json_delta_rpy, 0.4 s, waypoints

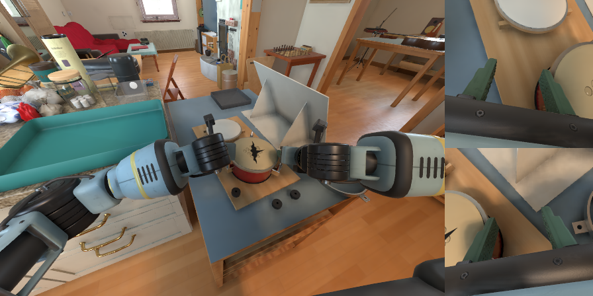R 540 -285 88, 72 -19 -67, -25 -97 0, 60. L 596 -46 86, 73 -14 -67, -20 -98 -1, 59. Base. Head -7 44. Camera 219 -11 455, 72 -9 -69, -13 -99 0

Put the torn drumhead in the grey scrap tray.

{"right": {"position": {"x": 1.0, "y": 9.5, "z": 16.1}, "rotation": {"roll": 0.7, "pitch": 0.0, "yaw": 1.2}, "grip": 0.57}, "left": {"position": {"x": -3.5, "y": -9.4, "z": 16.2}, "rotation": {"roll": -0.7, "pitch": 0.3, "yaw": -1.3}, "grip": 0.56}, "base": {"forward": 0.1, "left": 0.1, "turn_left": 0.0}}
